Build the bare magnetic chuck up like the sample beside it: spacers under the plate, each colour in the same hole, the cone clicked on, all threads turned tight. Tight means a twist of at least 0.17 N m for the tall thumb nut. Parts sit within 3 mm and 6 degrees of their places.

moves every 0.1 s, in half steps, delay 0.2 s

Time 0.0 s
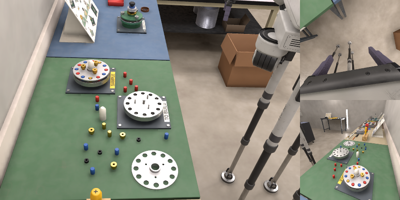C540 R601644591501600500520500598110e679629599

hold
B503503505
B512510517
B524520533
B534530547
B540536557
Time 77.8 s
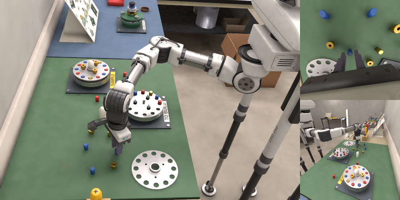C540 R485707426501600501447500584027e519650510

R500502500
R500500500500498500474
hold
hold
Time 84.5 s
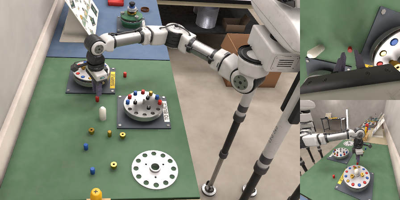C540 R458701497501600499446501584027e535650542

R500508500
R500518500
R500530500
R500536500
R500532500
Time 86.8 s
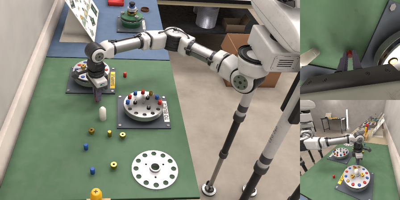C540 R458708497501600499446501584014e535655542

R549444471500480500500e516466516
R571452456501472498500e521470519
R583462450501466498500
R585464447500464500500
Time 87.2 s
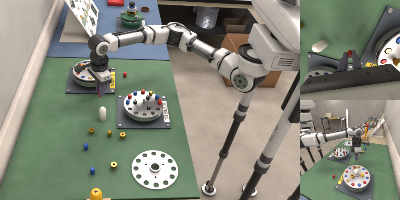C540 R463698493500600499439501579014e537649544

R587466448498464499500
R585470449499466497500e514484512
R574484456499470497500
R558502465501476498500
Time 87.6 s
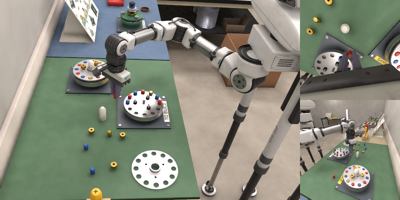C540 R481690483500600500421500561014e541646548

R537522477498484499500
R519532486498492499500
R509530494
R502522497
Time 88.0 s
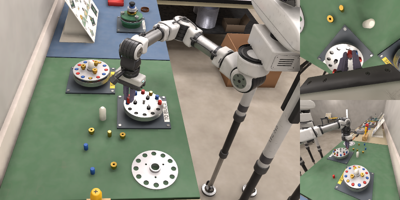C540 R493690476500600501411500546014e542646549

R500514500
R500508500
hold
hold
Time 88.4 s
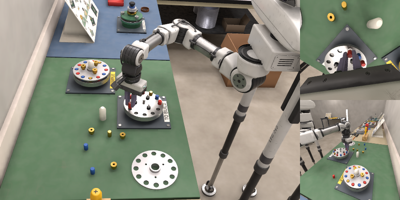C540 R494695475501600500411501546014e542649550

hold
R500500500
R499504502
R501506503
R502510501
R500512500
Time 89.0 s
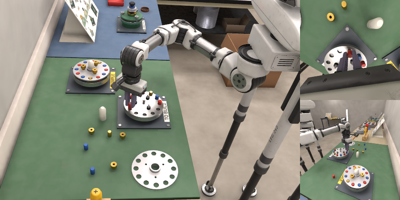C540 R494696475501600500411501546014e542649550

R500512500e502496501
R500510500e502496501
R500508500
R500506500500500500513
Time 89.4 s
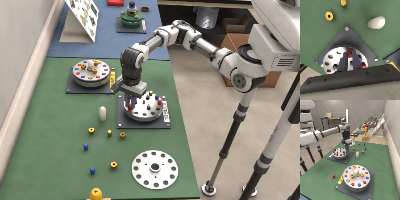C540 R494698475501600500411501546014e542650550

hold
hold
hold
hold
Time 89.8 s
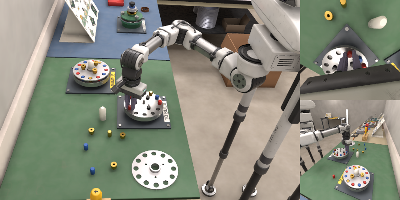C540 R494699475501600500411501546018e542650550

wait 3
R498488499
R495474494
R483468479
R470470463
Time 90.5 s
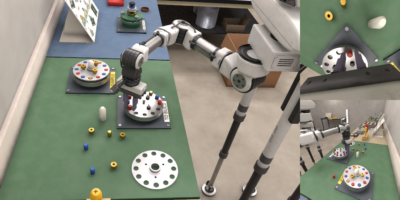C540 R494698475501600500411501546027e542650550

R451484440
R436498423e440488421
R429506413
R427506412
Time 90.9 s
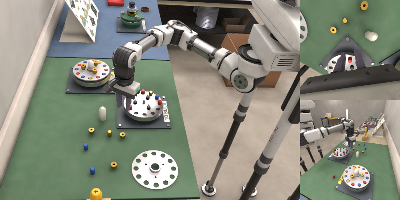C540 R486693465501600500411501546027e536647542

R426506410
R424508412
R428508414501498503500e462500392
R433508418e471498393
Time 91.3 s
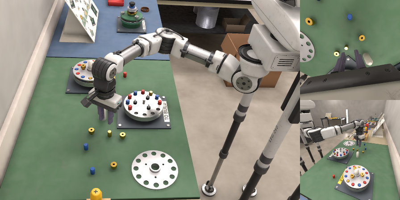C540 R471694447502600500411502546027e524647522

R446514434e480504412
R463524455e488510439
R479528478
R491524492
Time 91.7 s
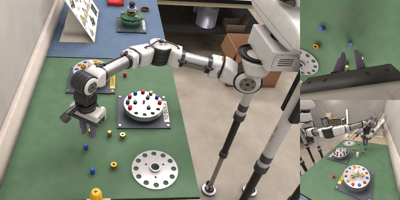C540 R459696431501600500411501545027e517647500

R497514498
R500508500
hold
hold
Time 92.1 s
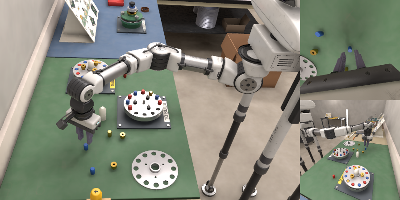C540 R457700429501600500411501545027e516649496

hold
R500510500
R500520500
R500530500
R499534502
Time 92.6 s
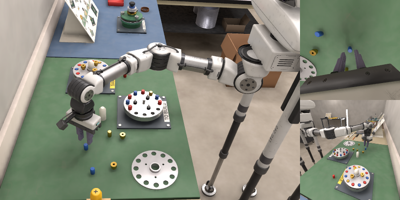C540 R457701430501600500411500545027e516650496

R499530502
R500522500
R500510500
hold
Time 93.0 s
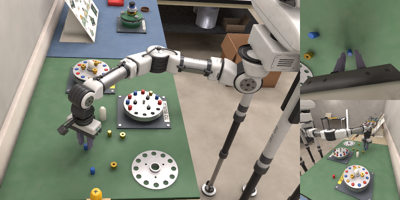C540 R457708430501600500411501545027e516654497

R500500500
R500500500500500500473
hold
hold
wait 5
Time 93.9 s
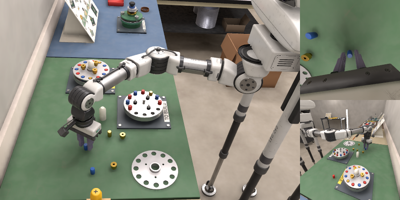C540 R457709430501600500411501545027e516654497

hold
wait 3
R502486501
R505472503500498500500
R519460518500492500500e505476528
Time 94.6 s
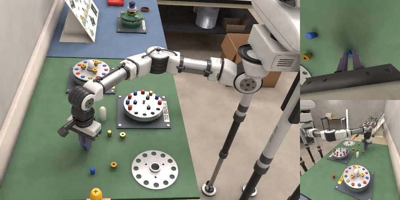C540 R457709430501600500411501545015e516654497

R540458534498486499500e511472556
R561462556498480499500
R576470569501474498500
R584476576501472498500
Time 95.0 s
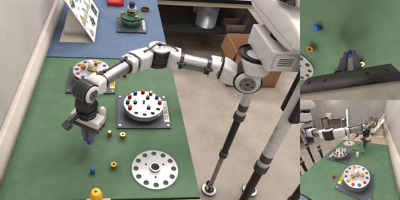C540 R461702433500600500408500540015e517650503

R586476576499472497500e544488603
R586476576499470497500
R586476576501470498500
R585478575501472498500
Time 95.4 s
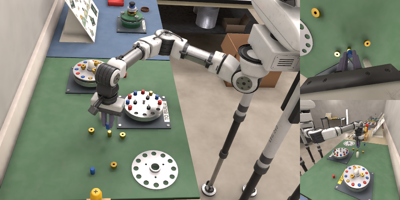C540 R477696448500600500402500522015e525648525

R578480570501474498500e556498577
R561492556501478498500e549500563
R543508539501484498500
R524518521
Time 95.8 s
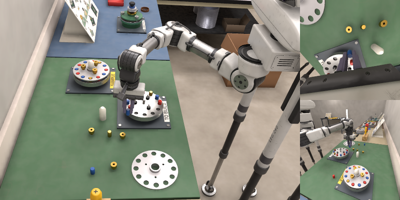C540 R495692464500600500400500502015e536647542

R510520510499496497500
R503514502
R500508500
hold
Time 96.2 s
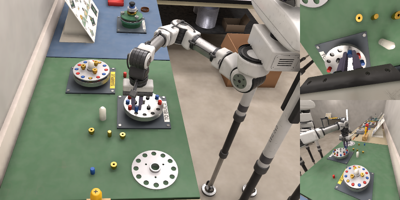C540 R501694469501600500400501494015e541649548

hold
hold
R500502500
R500504500
R499506502
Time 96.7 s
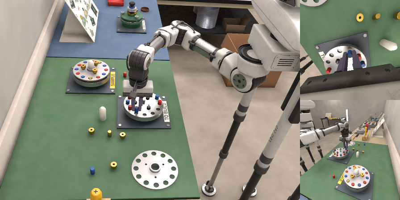C540 R501695469501600500400501494015e541650548

R499510502
R500512500
R501512498
R500510500
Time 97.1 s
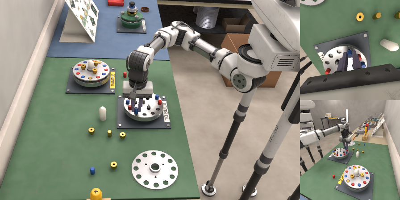C540 R501697470501600500400501494015e541651549

R500508500
R500506500500500500512
hold
hold
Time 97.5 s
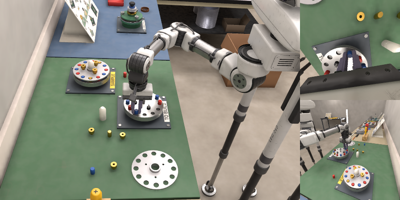C540 R501699469501600500400501494015e541652549

hold
hold
hold
R500488500
R497476498500502500500
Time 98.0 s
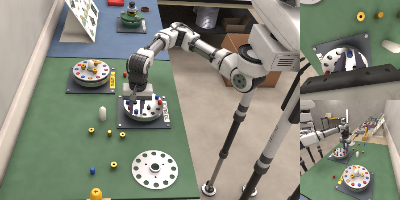C540 R501699469501600500400501494027e541652549

R488464489500508500500e490474486
R476460479500514500500e483466476
R462474464500524500500
R448494452502532501500
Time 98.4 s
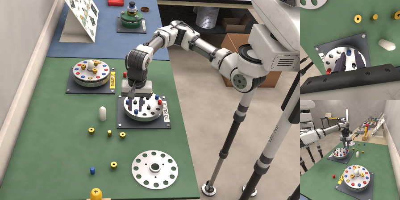C540 R499694468501600500400501498027e540650548

R441508448502536501500
R440512447499536502500
R441514445499536502500
R444518447499536502500e464500436
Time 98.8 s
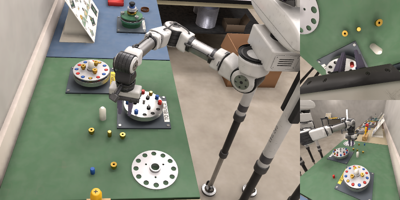C540 R488693458501600501402501520027e532646537

R455524460499528502500e473500450
R469528474499518502500
R485526487500510500500
R493522495
